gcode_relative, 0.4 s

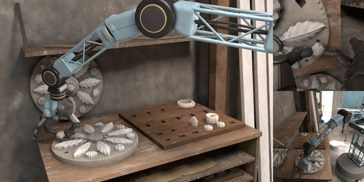R 1005 198 61, 24 -11 -97, 73 67 11, 29, tips 0 -28 158, 30 95 176, 0 24 160, -30 95 176. Base. Camera 36 867 541, 61 -75 -27, -78 -62 -5

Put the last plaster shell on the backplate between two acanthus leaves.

G91 G1 X1.7 Y2.3 Z-3.7 A-0.1 B-0.2 C0.1 S13.8
